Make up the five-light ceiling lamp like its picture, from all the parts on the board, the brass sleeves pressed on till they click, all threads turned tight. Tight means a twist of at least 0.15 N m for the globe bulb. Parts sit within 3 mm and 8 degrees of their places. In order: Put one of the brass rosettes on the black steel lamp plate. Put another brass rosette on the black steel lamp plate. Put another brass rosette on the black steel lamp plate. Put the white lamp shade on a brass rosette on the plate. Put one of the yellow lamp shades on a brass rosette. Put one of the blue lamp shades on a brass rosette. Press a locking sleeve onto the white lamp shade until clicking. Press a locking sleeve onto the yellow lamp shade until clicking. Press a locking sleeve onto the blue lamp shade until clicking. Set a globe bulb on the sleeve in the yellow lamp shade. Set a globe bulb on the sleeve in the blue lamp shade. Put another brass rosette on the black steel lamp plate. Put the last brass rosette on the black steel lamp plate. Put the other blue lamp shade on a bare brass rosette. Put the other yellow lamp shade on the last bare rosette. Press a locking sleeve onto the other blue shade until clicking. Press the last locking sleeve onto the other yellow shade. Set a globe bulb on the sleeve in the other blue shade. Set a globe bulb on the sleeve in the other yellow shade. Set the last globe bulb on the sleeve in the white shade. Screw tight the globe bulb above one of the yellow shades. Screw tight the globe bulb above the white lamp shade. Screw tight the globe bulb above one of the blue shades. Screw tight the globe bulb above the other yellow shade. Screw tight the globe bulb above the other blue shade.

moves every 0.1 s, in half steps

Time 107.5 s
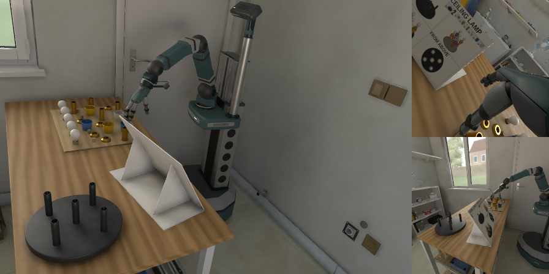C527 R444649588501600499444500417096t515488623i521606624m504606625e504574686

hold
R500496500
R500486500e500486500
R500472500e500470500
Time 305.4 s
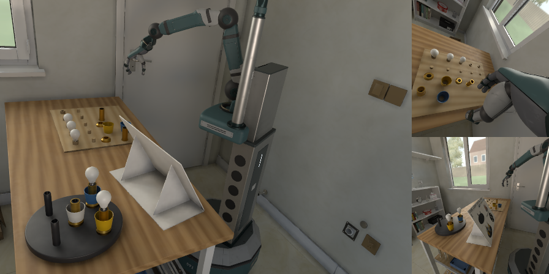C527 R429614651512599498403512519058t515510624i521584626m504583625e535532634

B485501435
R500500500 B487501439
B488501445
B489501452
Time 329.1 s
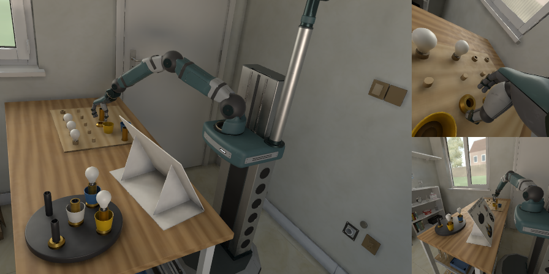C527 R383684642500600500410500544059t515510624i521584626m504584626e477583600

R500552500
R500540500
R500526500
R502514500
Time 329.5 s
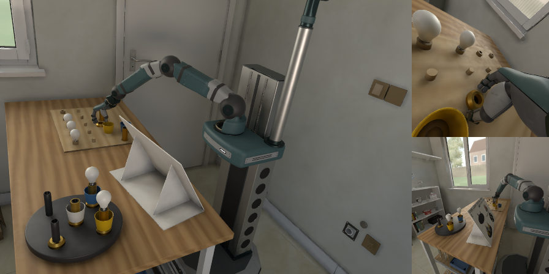C527 R383692642500600500410500544059t515510624i521584626m504584626e475589601

hold
Ri500499499
R500502500500500500500
Rt500505501i500496500m500495500
Rt500505500i500495500
Rt500505500i500495500m500495500
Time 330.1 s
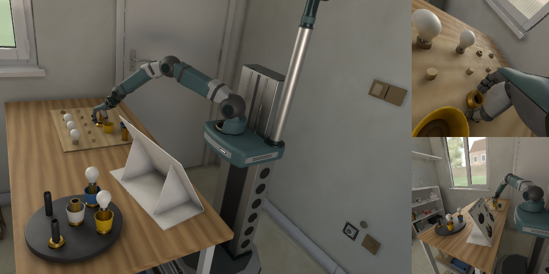C527 R383692642500600500410500544053t516513625i521580625m504581625e475589601

Rt500504500i500495500m500495500
Rt499504500i500495500m500495500
Ri500495500m500495500
Rt500504500i501500500m500495500
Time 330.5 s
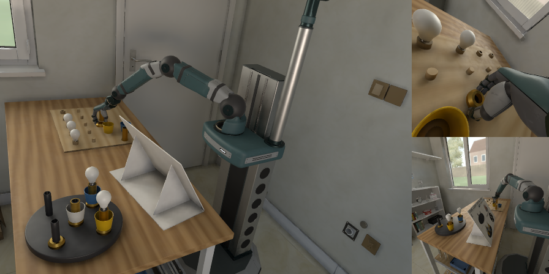C527 R383692642500600500410500544044t515516625i521575625m504576625e475589601

Rt500499500i500501500m500495500
Rm500495500
Rt500506499i500496499m500498499
Rt500514498i500492499m500498499
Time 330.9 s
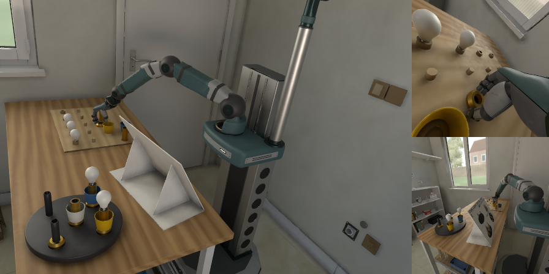C527 R383692642500600500410500544044t515515625i521575625m504573626e475589601

Rt501519497i500489499m500496499
R500498500t501517497i499491499m500495499
R500488500t501517497i499489498m500494498
R498472498t501516497m500493498
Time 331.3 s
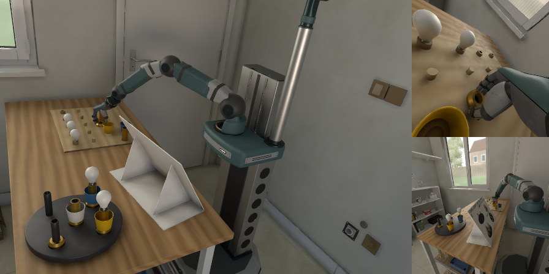C527 R383691642500600500410500544041t515518624i521574625m504574625e476588601

R493448486500498500500
R488432469500494500500
R481428445500490500500
R480438421500488500500
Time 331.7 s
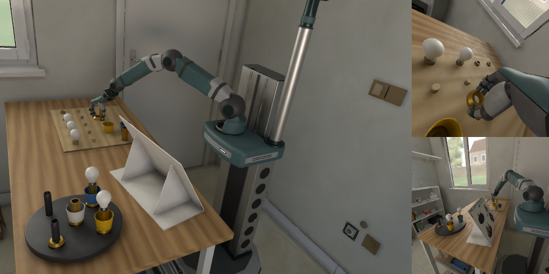C527 R381678636500600500409500540041t515518624i521574625m504573625e477579597

R481450397500484500500
R486462383500482500500
R492472375500482500500
R497478370500480500500
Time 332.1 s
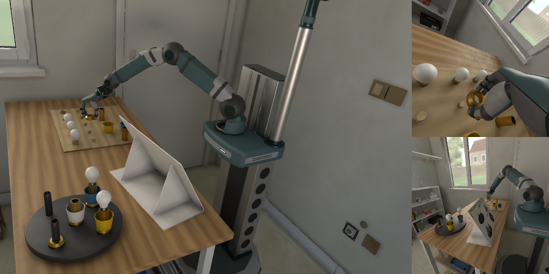C527 R378670612499600501404499529041t515518624i521574625m504573625e479570586

R503482368500480498500
R507486366498480498500
R513490368498480500500
R517492369500478500500
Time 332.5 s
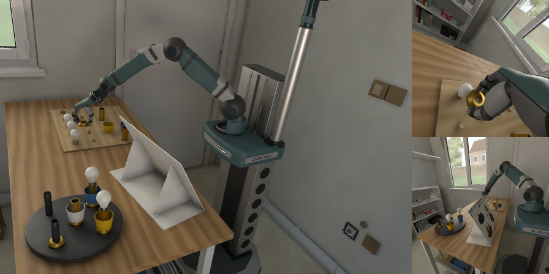C527 R380666585499600500401499514041t515518624i521574625m504573625e481563574

R519492367500478500500
R519492367498478498500
R521492367498478498500
R523492369500478500500
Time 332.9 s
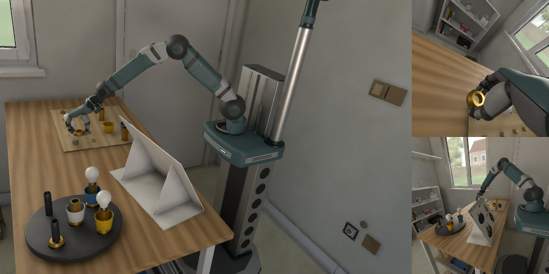C527 R384665557500600500400500497041t515518624i521574625m504573625e483559563

R525494367500478500500
R525494367500478500500
R525494369500478500500
R525492369500478500500
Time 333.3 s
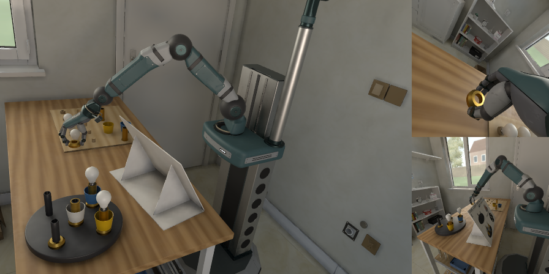C527 R390663530499600500402499480041t515518624i521574625m504573625e486557553

R525490367500478500500
R525490367500478498500
R521490367500478500500
R521488369498478500500
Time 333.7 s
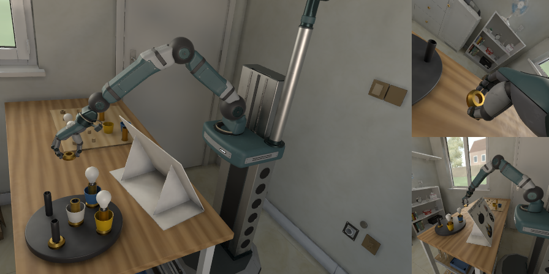C527 R394662506500600501406500466041t515518624i521574625m504573625e488558542

R517486369498480500500
R515486371498480500500
R510486378500482500500
R504484386500484500500
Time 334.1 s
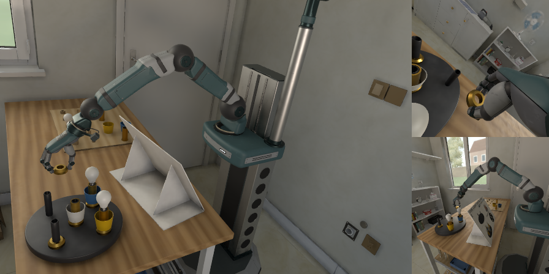C527 R398659476500600501413500451041t515518624i521574625m504573625e489563531

R497486396498486500500
R493490410498490500500
R493498436498492502500
R494504462
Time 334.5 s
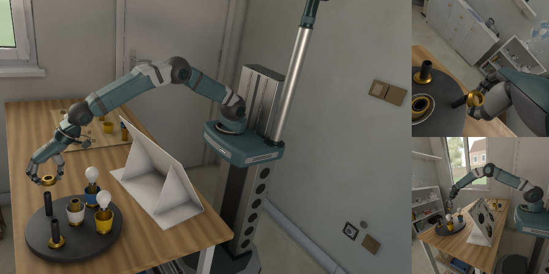C527 R397657458500600500417500444041t515518624i521574625m504573625e487572523

R497504484
R500502496500500500500
hold
hold
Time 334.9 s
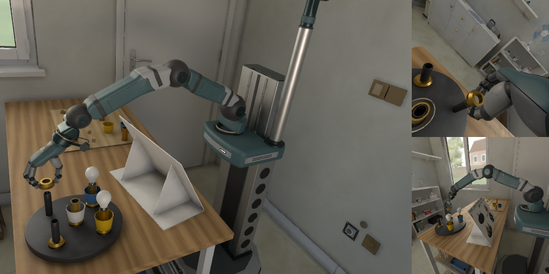C527 R397657455500600500418500443041t515518624i521574625m504573625e486574522

R500510498
R498520498
R498530498
R500536500
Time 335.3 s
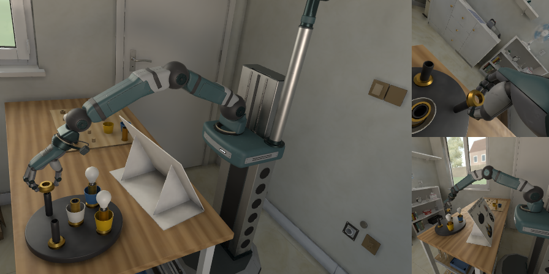C527 R396661455500600500418500443041t515518624i521574625m504573625e486576521

R500534500
R500530500
R500536500500500498500
R498546500502500494500
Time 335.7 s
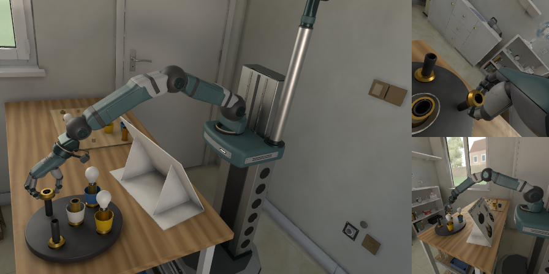C527 R396669455500600500418501443041t515518624i521573625m504573625e484580520

R496558498504500492500
R496566498504500492500
R498562498t500517497m501495499
R498550500502500498500
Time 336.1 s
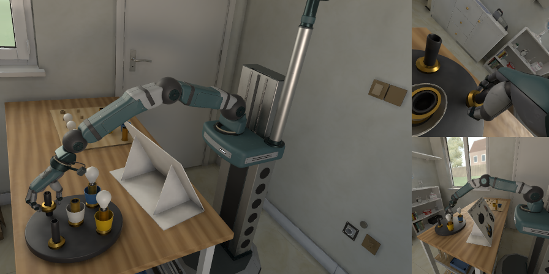C527 R396682455505600504418507444041t515517624i521573625m504573625e481590518

R500534500
R500524500
hold
hold
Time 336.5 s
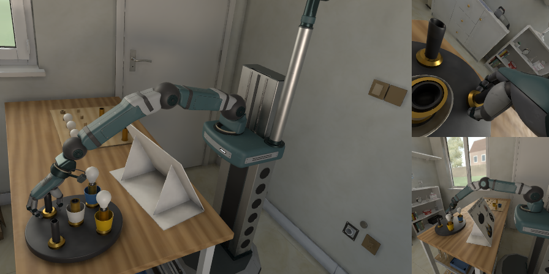C527 R396687455506600504418507443041t514517624i521572625m504573625e480594517

hold
Rt501513498i500493499m500496499
R498502500500500500500t500504500i500498500m500499500
Rt500499500i500501500m500501500
Rt500497500i500504500m500503500
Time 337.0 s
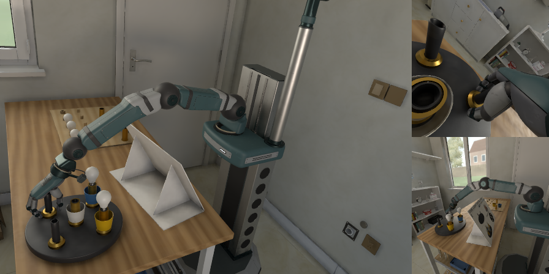C527 R396687455506600504418507443043t514515625i521573625m504573625e480594517

R500502500t500496500i500506500m500506500
Rt501486500i500518500m500518500
Rt501489500i500520500m500520500
Rt501493500i499518499m500518499
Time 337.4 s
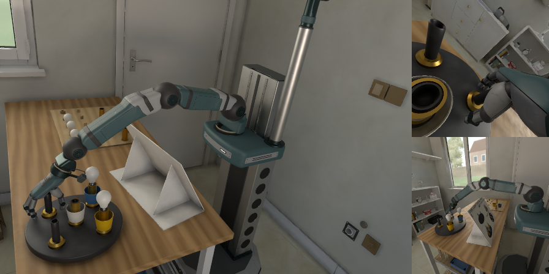C527 R396687455505600504418507443072t515504625i521591625m504589625e480594517

Rt501500500i499510499m500511499
Rt500501500i500499500
Ri500494501m500503500
Rm500501501
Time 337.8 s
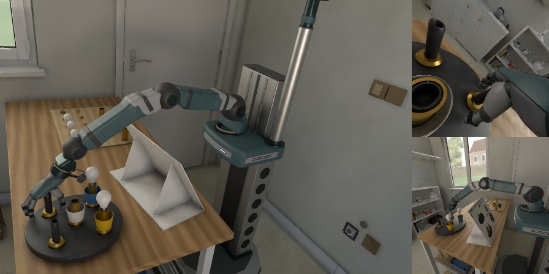C527 R396687455505600504418506443076t515504625i521593625m504596624e480594517

Ri500495501m500499501
Ri500496500m500497501
Ri501497500m500496501
Rm500495501
Rm500494501
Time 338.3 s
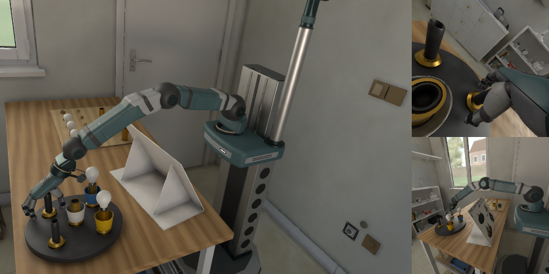C527 R396687455505600503418506443072t515504625i522588626m504594625e480594517

Ri500501500m500494500
Rm500494500
Rm500495500
R502500500
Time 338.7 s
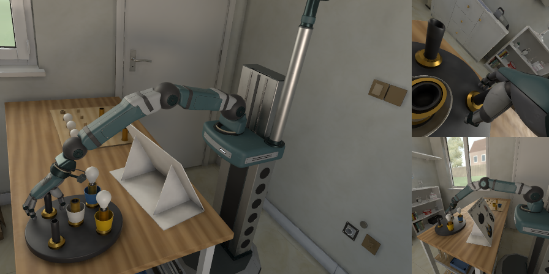C527 R396687455505600504418506443070t515504625i521589626m504589625e480594517

R502490500
R500474500
R500450500m500501500
R502434502m500502500
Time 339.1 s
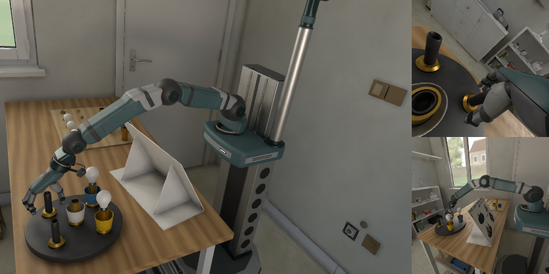C527 R396679455506600504418507443069t515504625i521589626m504588625e481591518

R500424500
R500422504
R501430524500504500500
R501442550500506500500
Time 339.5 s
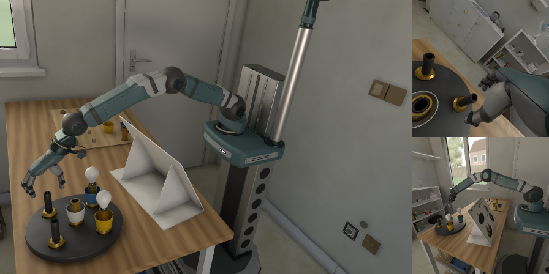C527 R396664458505600503417506445070t515504625i521589626m504589625e484580521

R502456580500510500500
R505468600500514500500
R506476616500516500500
R508480625500516500500
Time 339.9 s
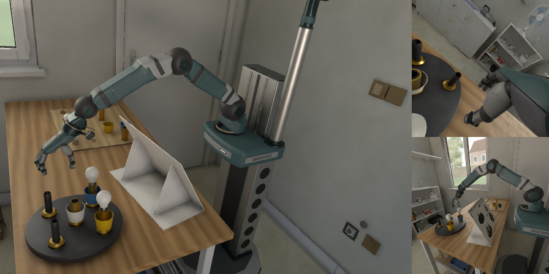C527 R397658480505600502412505454070t515504625i521589626m504589625e487565531

R509484631500518500500
R511486633500520500500
R511490633500520500500
R511492635500520500500
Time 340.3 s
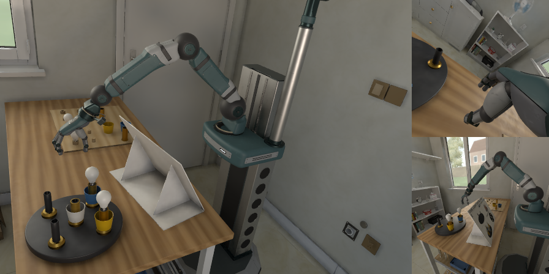C527 R400655508504600501406504467070t515504625i521589626m504589625e492553543

R513492637500522500500
R513494637500522500500
R515496637500522500500
R515500637500524500500
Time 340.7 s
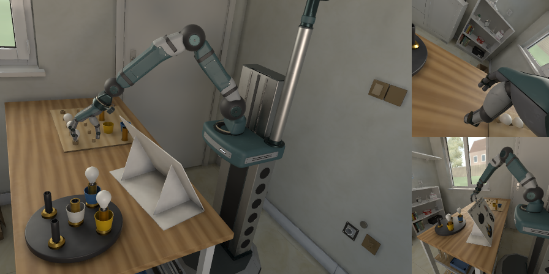C527 R403654536503600500401503484070t515504625i521589626m504589625e497547555

R517500637500524502500
R519502639502524502500
R519504639502526500500
R519506637500526500500
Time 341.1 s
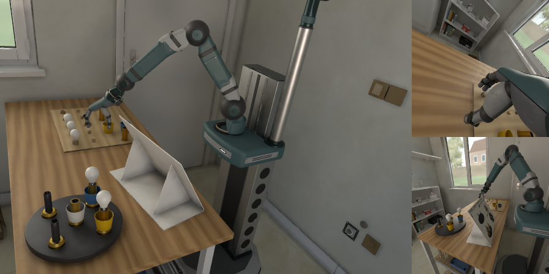C527 R407654564502600499400502503070t515504625i521589626m504589625e500543564

R519510637500526500500
R521512637502526502500
R523514637502526502500
R523518637502528500500
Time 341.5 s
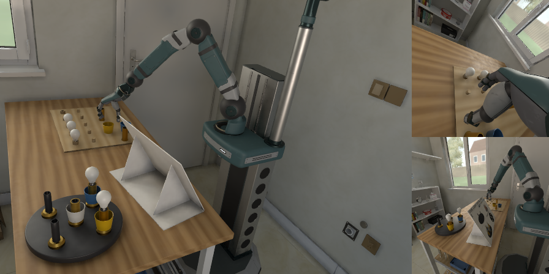C527 R411657591501600499403501522070t515504625i521589626m504589625e502543574

R523522635500526500500
R525526633502526502500
R526528625502524502500
R524530617502522502500
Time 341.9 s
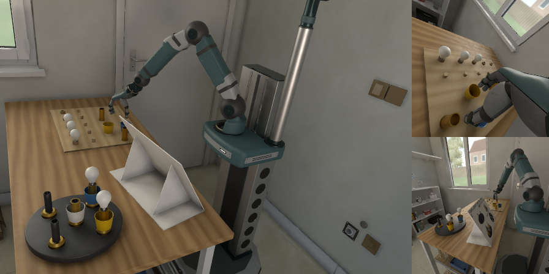C527 R415662618500600499408500540070t515504625i521589626m504589625e500546584

R521534603502518500500
R519536589502516500500
R515532563502512500500
R510524537
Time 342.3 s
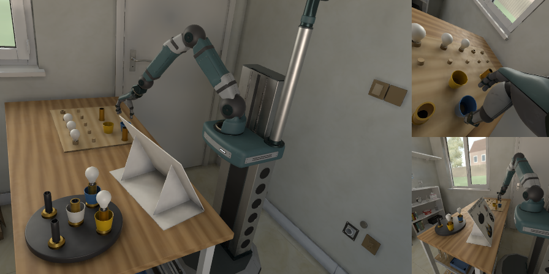C527 R419669633500600500413500549070t515504625i521589626m504589625e498551593

R505514516502502500500
hold
hold
hold
R500508500
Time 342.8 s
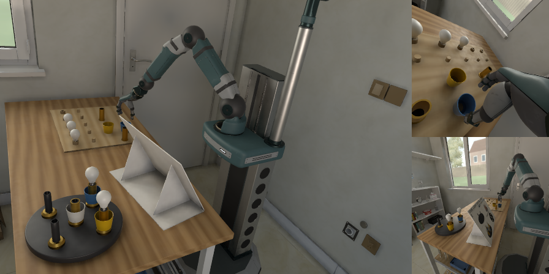C527 R419670634500600500413500549070t515504625i521589626m504589625e497552594

R500518500
R500536500
R500548500
R498550502
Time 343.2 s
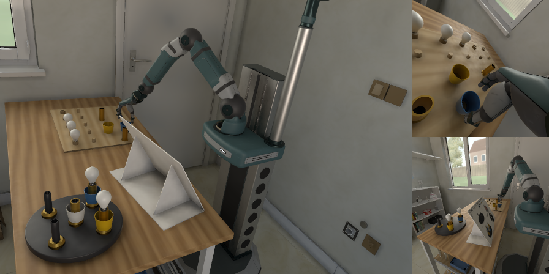C527 R419677635500600500413500549070t515504625i521589626m504589625e494556596

R498546500
R500534500
R500522500
R500510500
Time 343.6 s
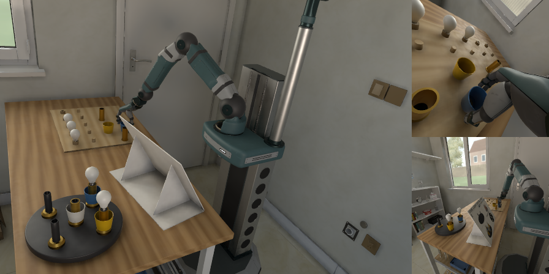C527 R419685635500600500413500549070t515504625i521589626m504589625e490561598

hold
hold
Rt500503500i500496500m500495500
hold
Rt500503500i500496500m500495500
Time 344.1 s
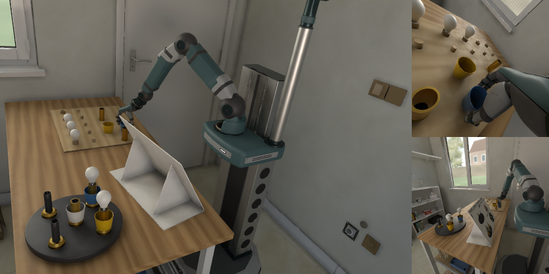C527 R419685635500600500413500549065t515506625i521586626m504586625e490561598

Rt500503500i500496500m500495500
Rt500503500i500495500m500495500
Rt500503500i500495500m500495500
Rt500503500i500495500m500495500
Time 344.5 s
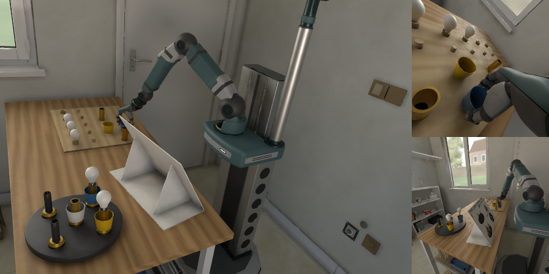C527 R419685635500600500413500549056t515509625i521581626m504580625e490561598

Rt500504500i500495500m500495500
Rt500504500i500495500m500495500
Rt500504500i500495500m500495500
Rt500502500i500498500m500499500
Rt501509499i500496499m500498499
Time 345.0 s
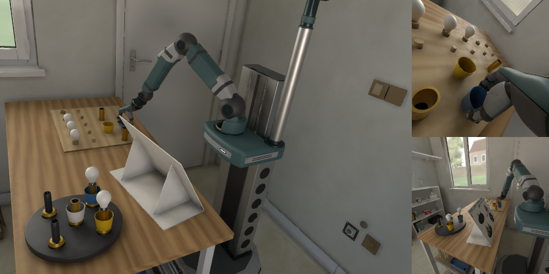C527 R419685635500600500413500549050t515511625i521576626m504575626e490561598

Rt501515498i499492498m500497498
Rt501517498i499491498m500495498
Rt500517498i499488498m500493499
R500488500
